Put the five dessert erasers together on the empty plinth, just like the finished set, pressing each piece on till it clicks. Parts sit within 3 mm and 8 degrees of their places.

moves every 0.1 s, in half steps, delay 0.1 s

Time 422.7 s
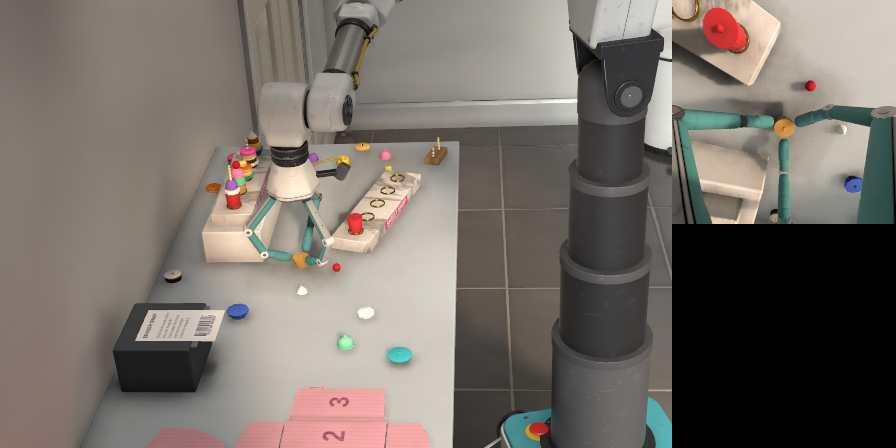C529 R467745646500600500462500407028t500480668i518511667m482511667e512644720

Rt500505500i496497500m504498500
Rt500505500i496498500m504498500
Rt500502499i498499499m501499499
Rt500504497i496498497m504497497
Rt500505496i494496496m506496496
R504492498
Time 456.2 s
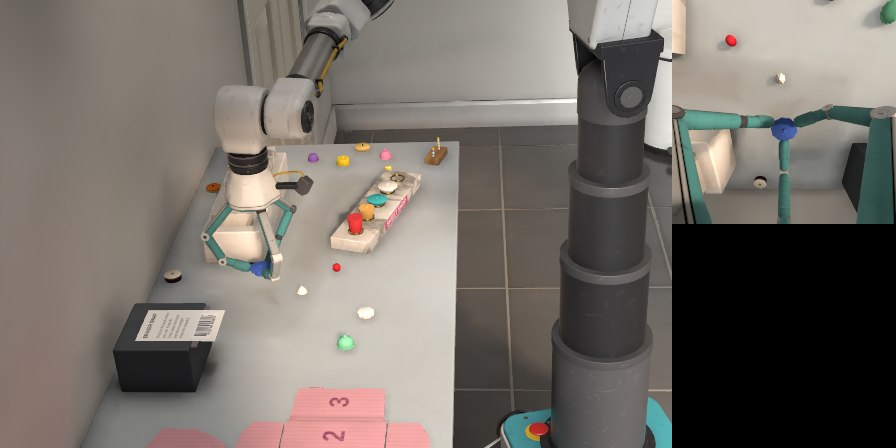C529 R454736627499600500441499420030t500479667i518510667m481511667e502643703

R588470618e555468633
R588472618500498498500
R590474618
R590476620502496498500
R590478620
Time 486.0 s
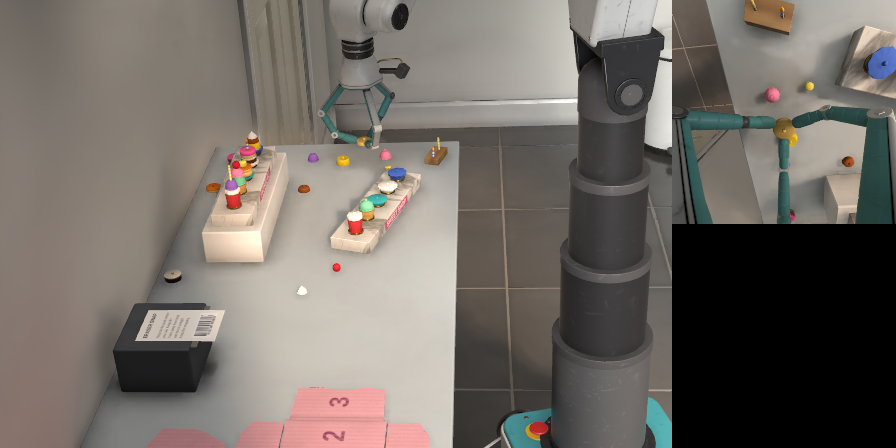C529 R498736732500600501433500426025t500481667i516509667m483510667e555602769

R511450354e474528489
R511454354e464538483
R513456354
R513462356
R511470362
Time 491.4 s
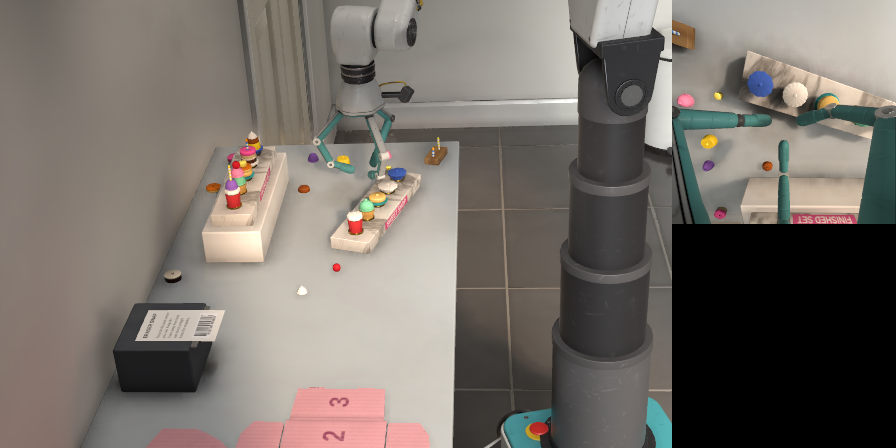C529 R495736705500600500442500418037t500475667i522512667m479512667e546613764

R467520633500482502500
R468518625500484502500
R470516615502486502500
R476510590502488500500
R483506566
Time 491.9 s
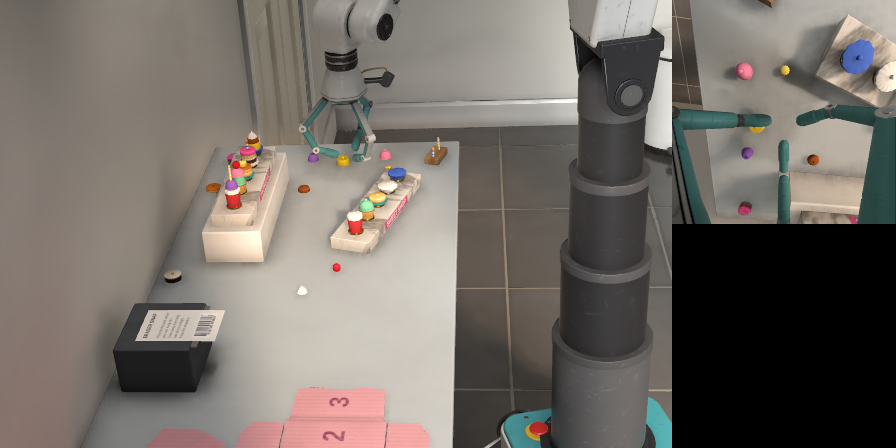C529 R489740729500600500451500413037t500475667i522512667m479512667e549608766

R491500538
R498498518500498502500
hold
hold
hold
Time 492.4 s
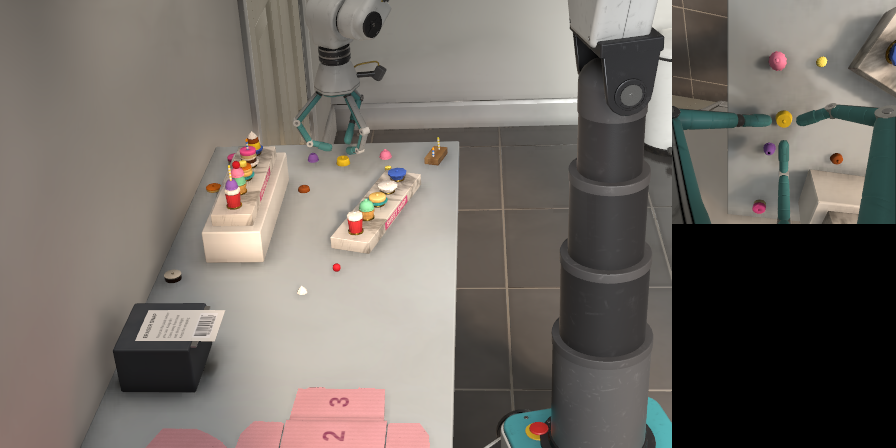C529 R486741738500600500455500411037t500475667i522512667m479512667e550607767

R502498496
hold
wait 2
R502514498
R504528498
R504536498
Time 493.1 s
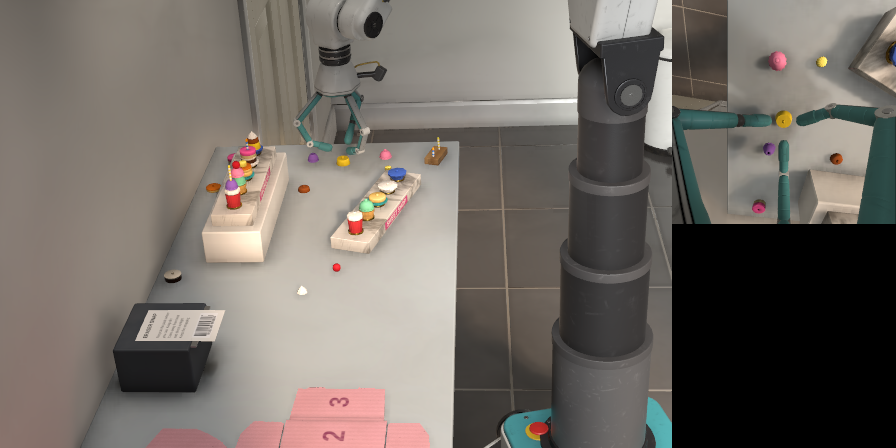C529 R486741737499600500454500411037t500475667i522512667m479512667e550607766

R502532498t500503500i498499500m502499500
R502524498t500505500i496498500m504498500
R502516498t500505500
R502510500t500505500i496498500m504498500
R502504498t500505500i496498500m504498500
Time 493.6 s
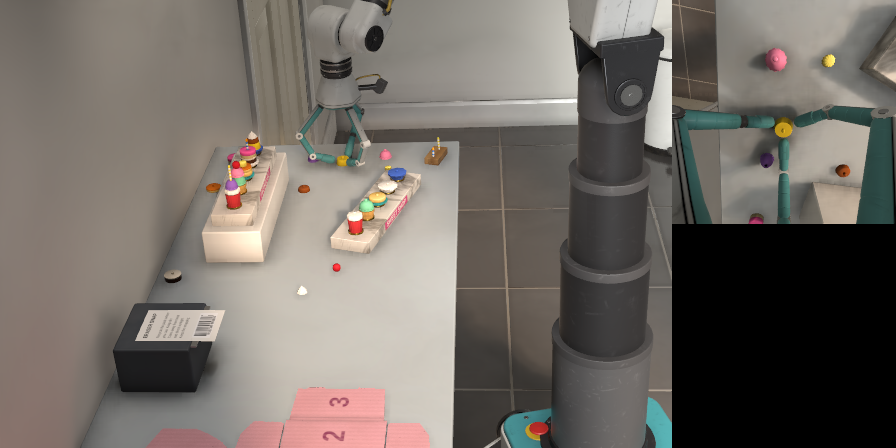C529 R487747737500600500454500411028t500480667i518511667m482510667e548611765

Rt500505500i496498500m504498500
Rt500500501i496498500m500500501
Rt500501499i499499499m501499499
Rt500503498i497498498m504498498
R502490498i498499498m504498498
R504476496t500502499i498499499m503499499
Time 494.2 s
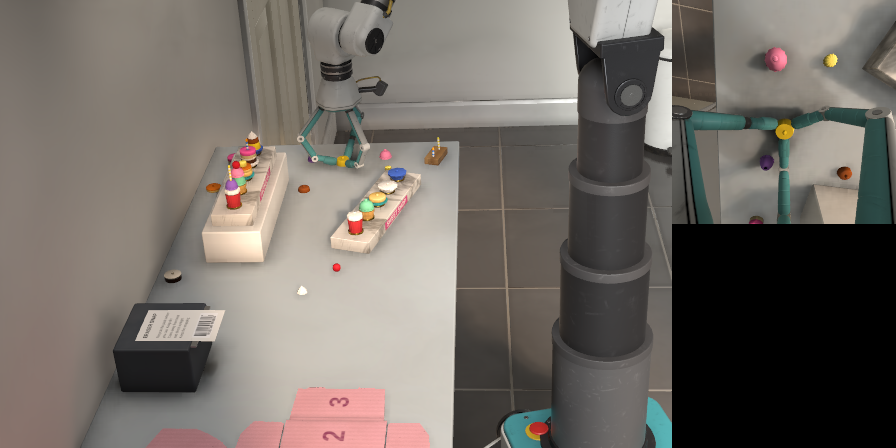C529 R487748737500600500454500411021t500484667i515509667m485509667e548611765

R512458484500502500500
R529440463500504500500m502498499
R549428441500506498500
R564420421500508498500
R574420409500510500500
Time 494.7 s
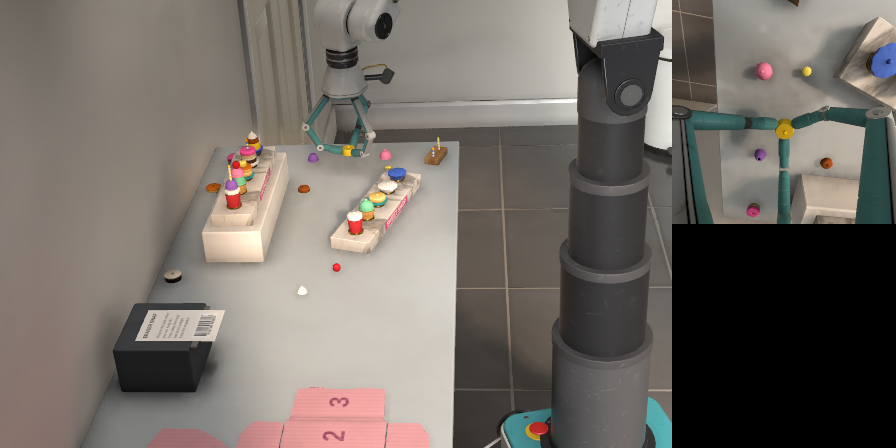C529 R491739732500600500453500412021t500484667i515509667m485509667e551607767

R578422402500510500500
R580430400500510500500
R578442402500510500500m503498499
R566460415500508498500
R551482435500506498500i497498499
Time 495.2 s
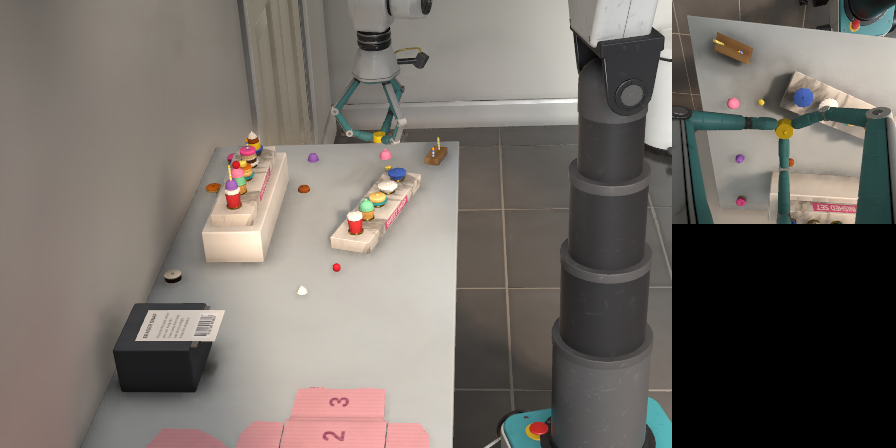C529 R506725713499600500447500415021t500484667i515509667m485509667e555600769

R533498457m503498498
hold
hold
hold
Ri497499498
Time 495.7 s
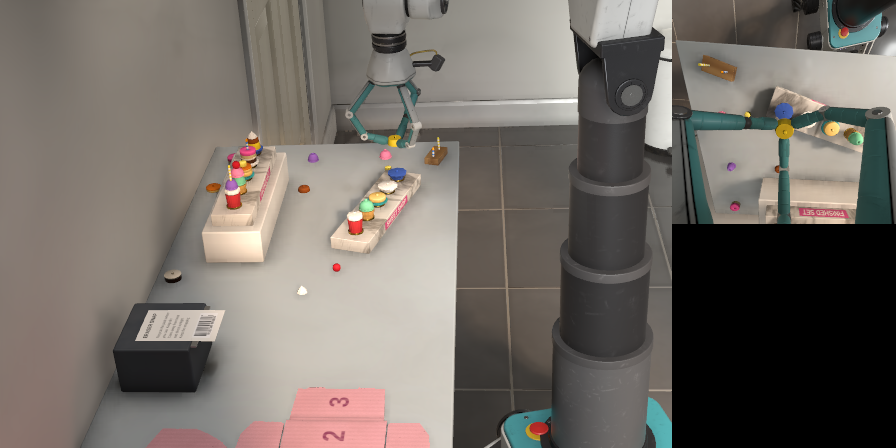C529 R511725706500600500445500416021t500484667i515509667m485509667e555603769

hold
hold
hold
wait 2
R504516500
R504534500
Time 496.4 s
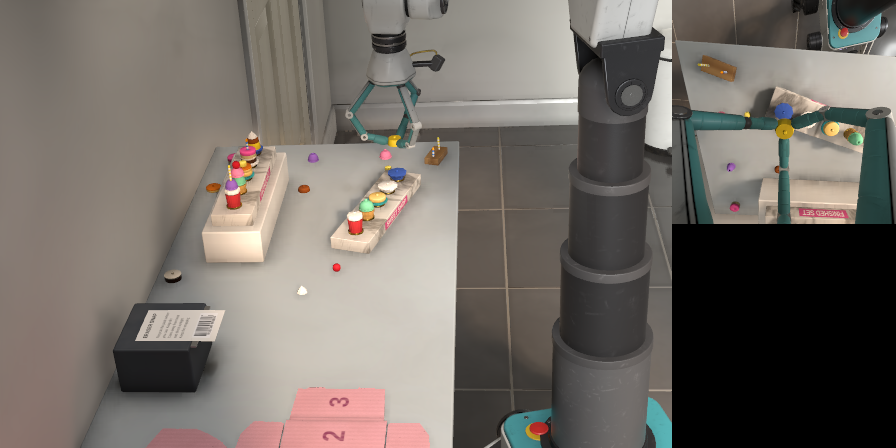C529 R511725706500600500445500416021t500484667i515509667m485509667e555603769

R504556500
R502564500500500502500
R502558498e486528490
R502542498
R502526498
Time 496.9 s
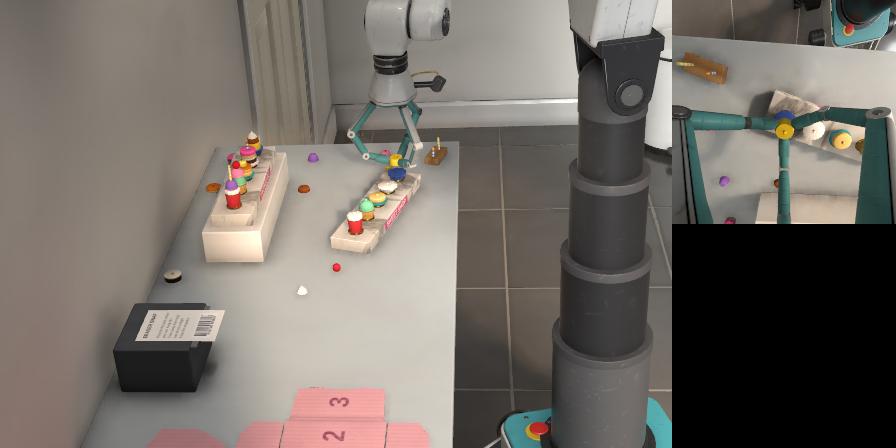C529 R511735706500600500445500417021t500484667i515509667m485509667e553608767

R502516498
hold
hold
R502500498
hold
hold
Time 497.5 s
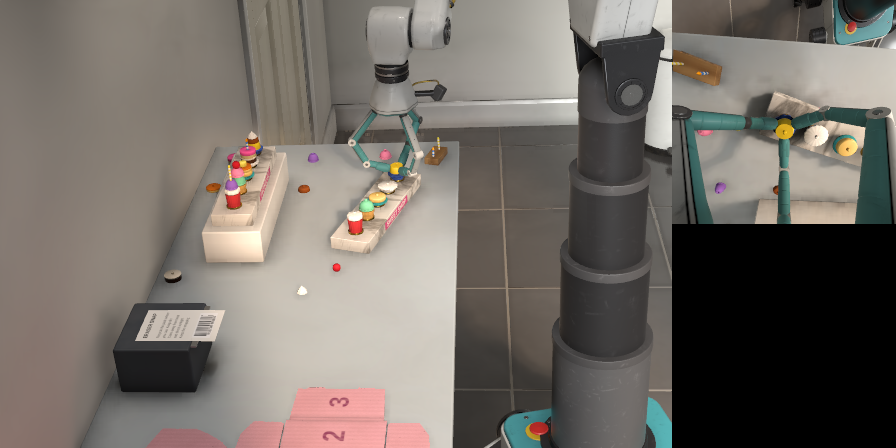C529 R511739706500600500445500417021t500484667i515509667m485509667e551610766

R502504498t500505498i494497498m506497497
R502510498t500507496i491495496m509495495
R502512498
Ri491495495
hold
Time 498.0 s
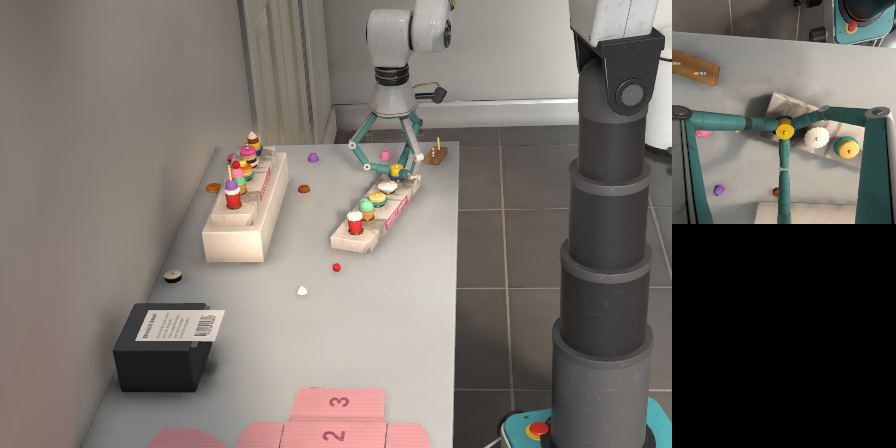C529 R511740706500600500445500417020t500485666i515508666m485509666e551611766

Ri490496496
hold
hold
hold
Ri491497496
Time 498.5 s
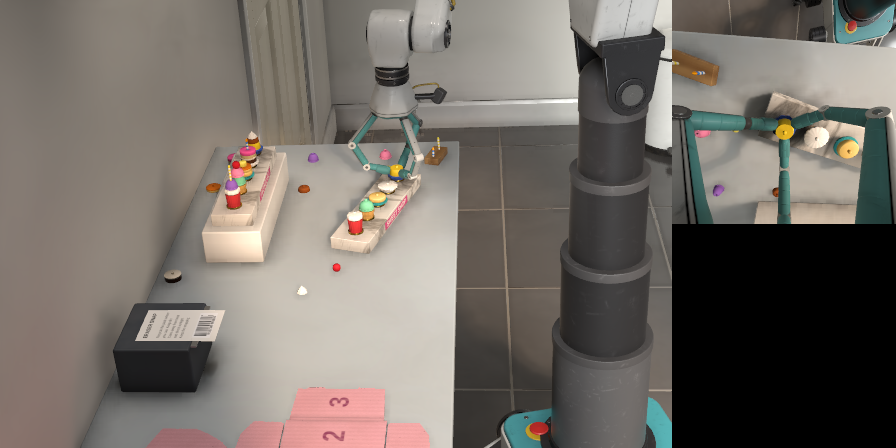C529 R511740706500600500445499416020t500485666i515508666m485509666e551611766

R502500500t500503499i495498499m504497499
R502496500t500499500i500500501m501500500
Ri501500500m499500500
R502496500t500498500i502501500m498501500
R502492500t500498500m498501500
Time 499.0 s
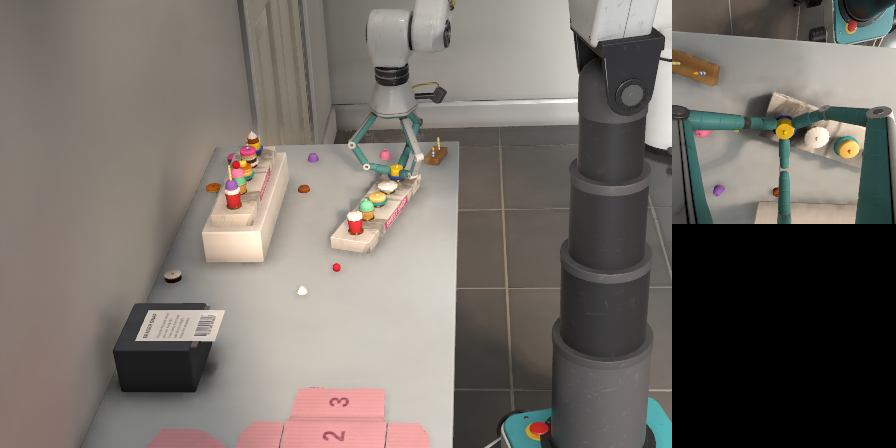C529 R511740706500600500445500416022t500483666i516509667m485509666e551611766

R502488500t500497500i503502500m497502500
R498478502t500496500
R492470508500502500500i501501500
R472462525t500498501m499500501
R451460547500504500500i500500501
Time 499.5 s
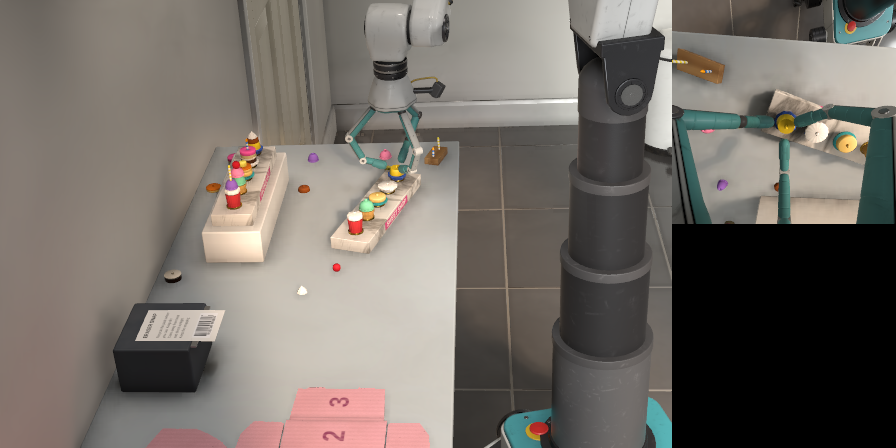C529 R510737707500600500445500417030t500478667i519511667m481511666e552609767

R427468567
R412478582500504500500
R402490590500504500500
R398500594500504500500
R398510594500504500500
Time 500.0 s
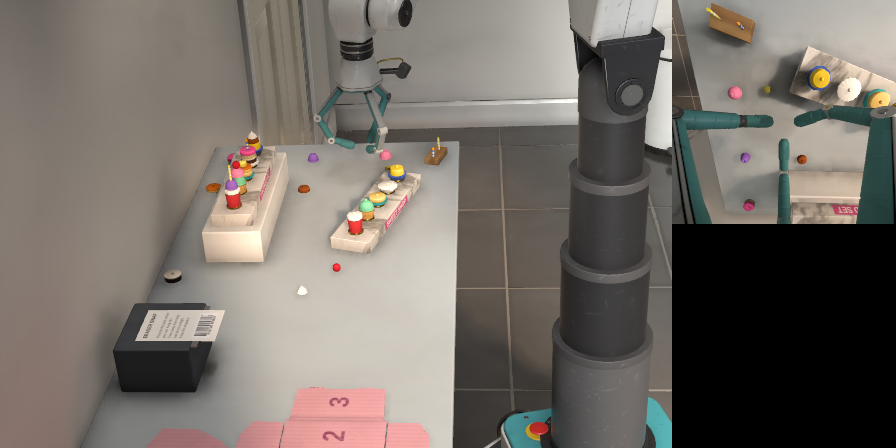C529 R495732722500600500443500418031t500478667i519511668m481511667e552604768

R400518592500504500500
R408524586
R419530576502504502500
R441532557
R461530537
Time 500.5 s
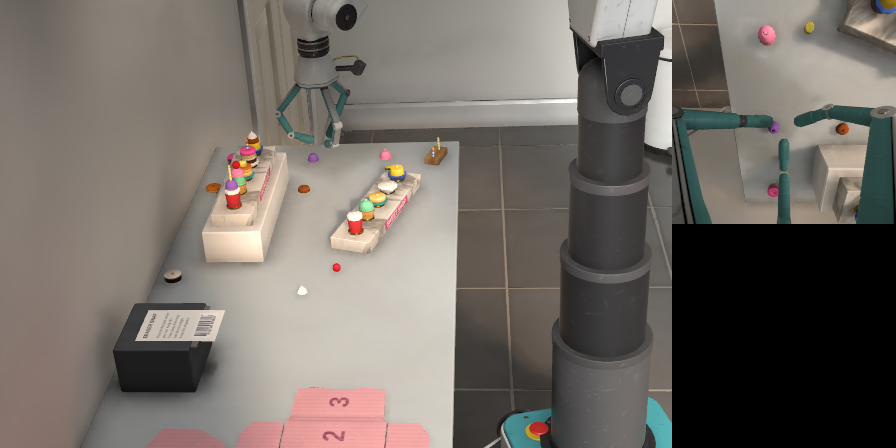C529 R476737739501600499441500420031t500478667i519511668m481511667e546608765

R480520518
R492510508
hold
hold
hold
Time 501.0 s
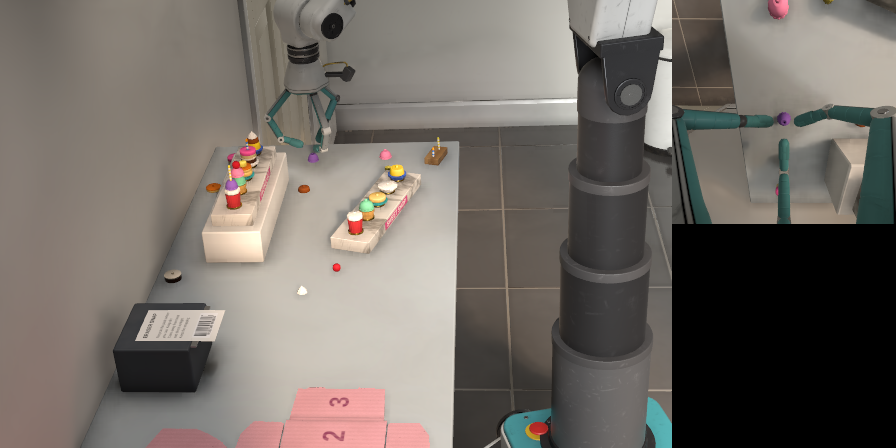C529 R472741743500600500440500420031t500478667i519511668m481511667e543612763

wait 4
R502514498
R504528498500502500500
R504536498
R504532498t500503500i497499500m502499500
R502524498500500500500t500505500i496498500m504498500
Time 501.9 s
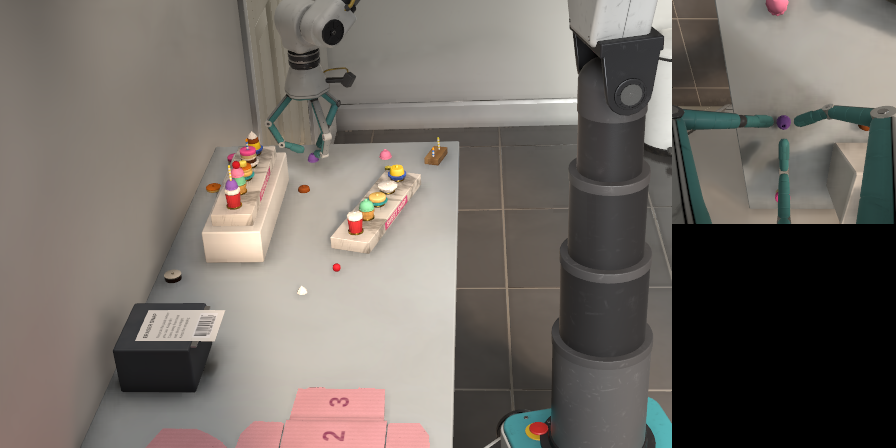C529 R472744743500600500440500420031t500478667i519511668m481511667e542614762

R502516498t500505500i496498500m504498500
R502508500t500505500i496497500m504498500
Rt500505500i496497500m504498500
Rt500505500i496498500m504497500
Rt500501500i499500500m500499500
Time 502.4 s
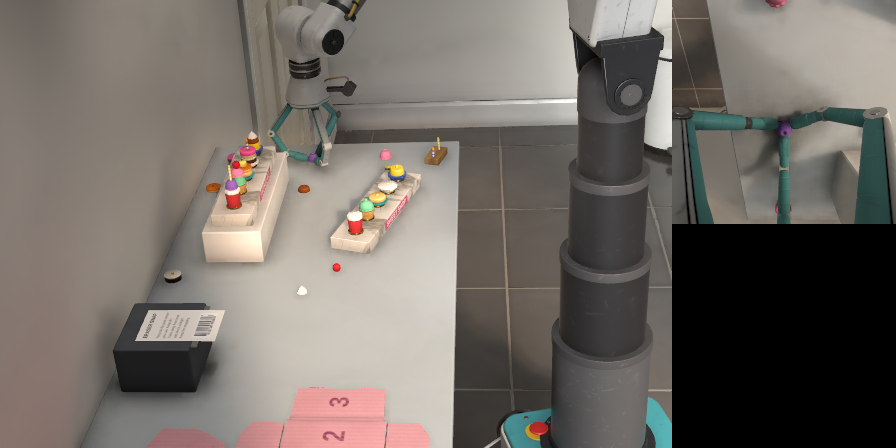C529 R472748743500600500440500420017t500486667i513507668m486508667e541617761

Rt500502498i496498498m503498498
Ri496498497m504498497
R502490498
R502478496
R506458482
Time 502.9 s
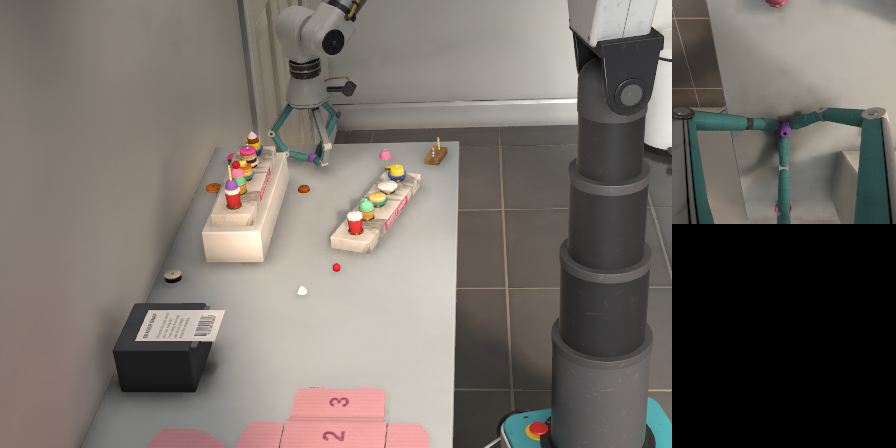C529 R472748743500600500440500420016t500487667i513507667m486508667e542616761

R511440460500502500500
R519430430e508466514
R524430402500502500500
R530434383500502500500
R532440373500504500500
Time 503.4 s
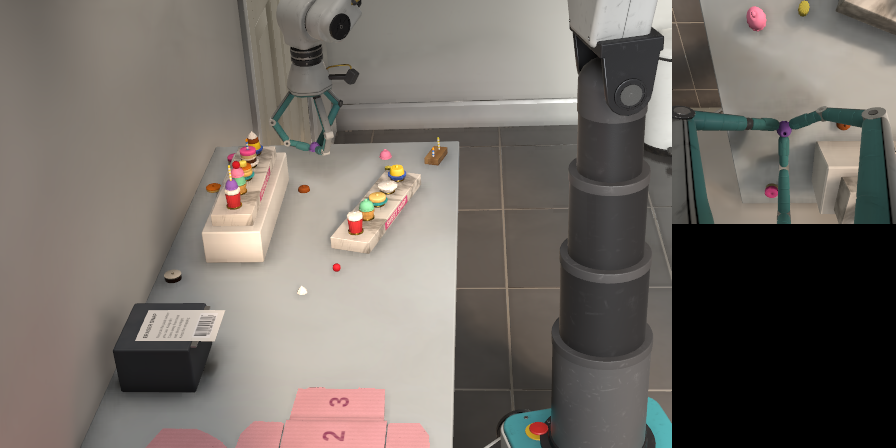C529 R474737732500600500439500421016t500487667i513507667m486508667e543611764

R531444369
R531450365
R533454363500502498500
R533458361500502498500
R533460363500504500500
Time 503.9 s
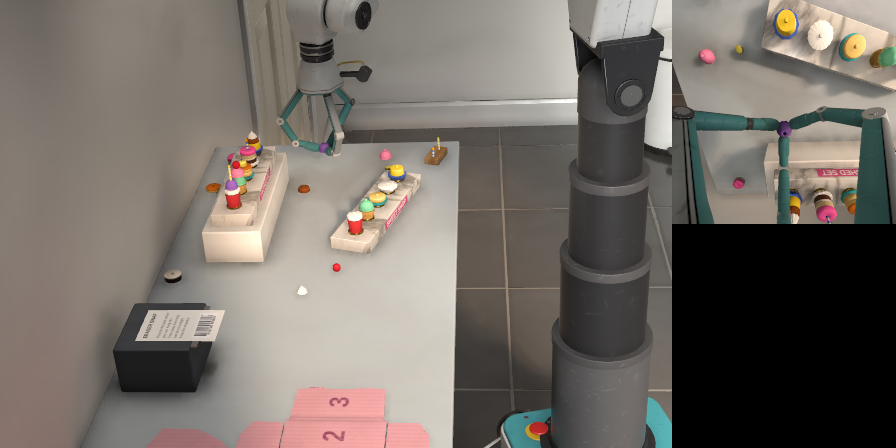C529 R480727709500600500437500422016t500487667i513507667m486508667e541613762

R533462361
R533464361498504500500e453538461
R533468359m505499498
R531474363
R531482371500502500500
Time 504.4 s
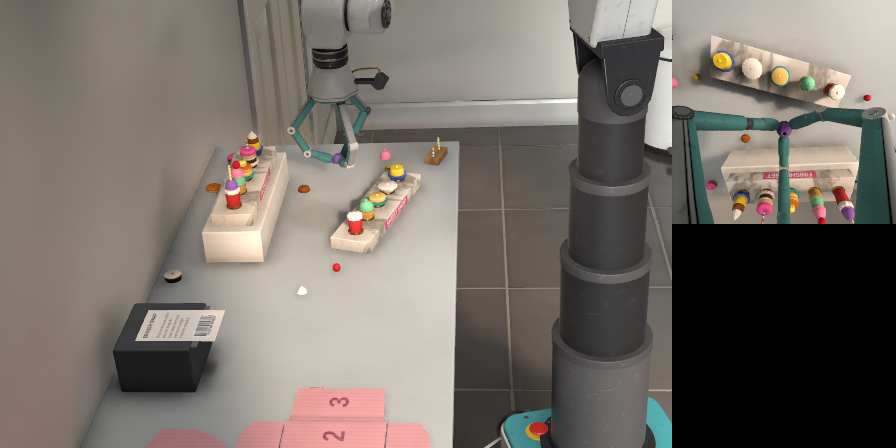C529 R486720682500600500436500424016t500487667i513507667m486508667e533621755

R526490393
R520502420500502500500
R513506448
hold
R506502488
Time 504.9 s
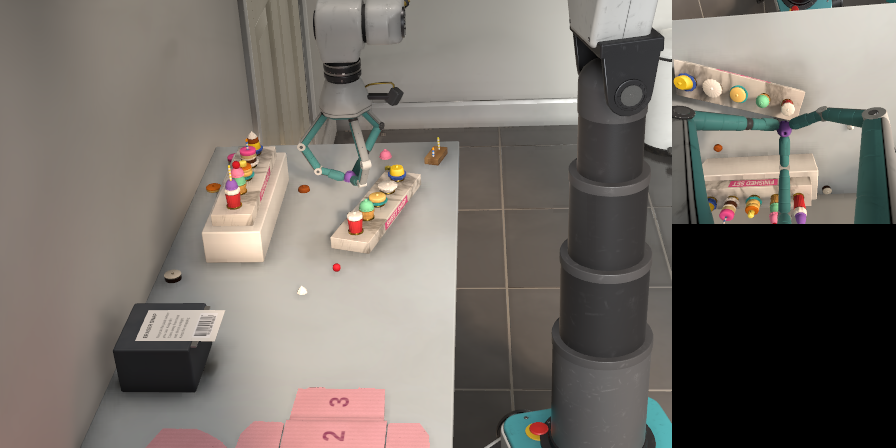C529 R490719662500600500435500424016t500487667i513507667m487508667e524631744

hold
hold
hold
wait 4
R502516500
R504534500
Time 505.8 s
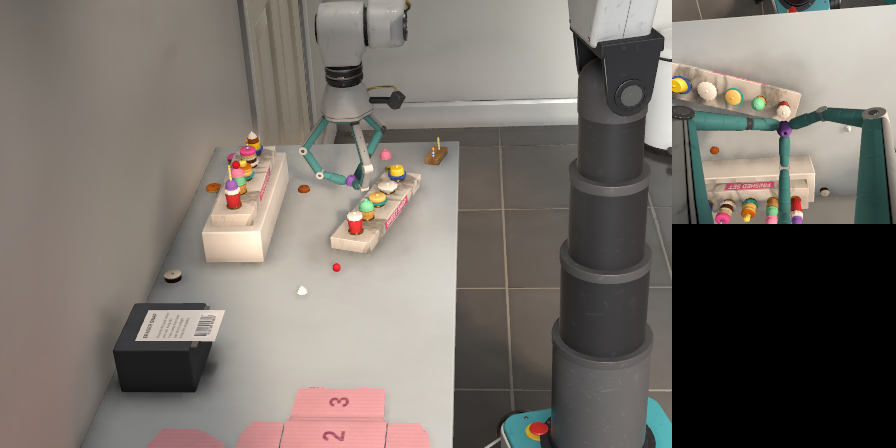C529 R490720660500600500435500424016t500487667i513507667m487508667e524632744

R504556500t500501500i495498497
R504566498
R502558498
R502544498
R502528498
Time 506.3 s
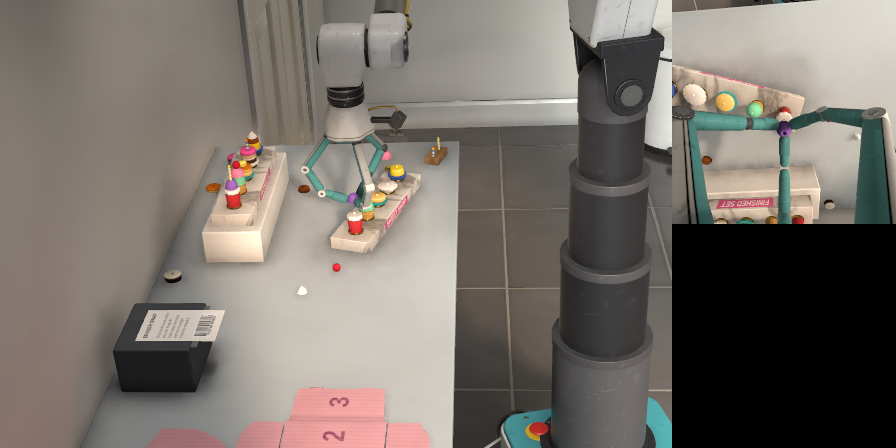C529 R491730660500600500435500424016t500486667i513507667m487508667e525636742

R502516498
R502508498
hold
hold
hold
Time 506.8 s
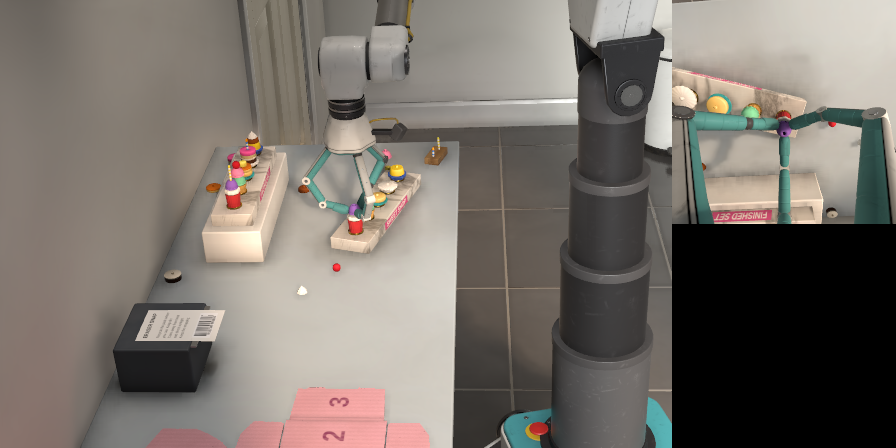C529 R491734660500600500435500424016t500486667i513507667m487508667e526637741

hold
R502504500t500504498i493497496m507496496
R502508500t500506497i491496495m509495494
R502508500
Rm509495495
hold
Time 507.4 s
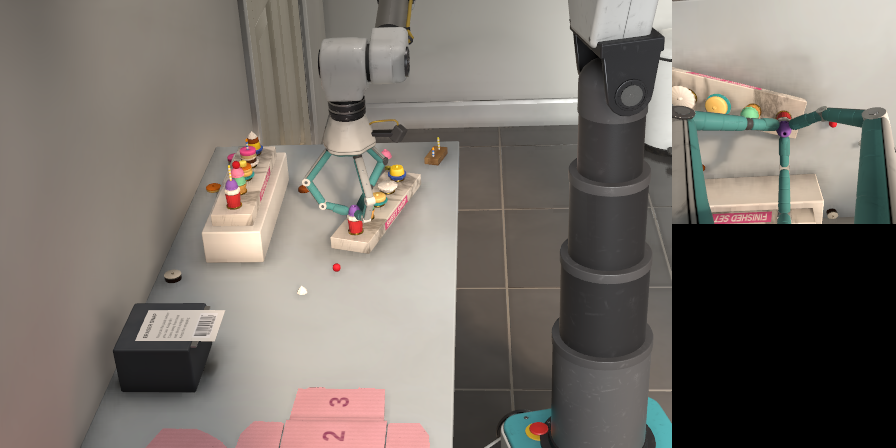C529 R490734660500600500435500424016t500487667i513507666m487508666e526638741

hold
R502500500t500503499i495498498m505497498
R502498500t500501500i499500500m501500500
R502496500t500499500i501500500m499500500
R502496498t500498500i501501500m498501500
R502492498t500497500i502501500m498501500
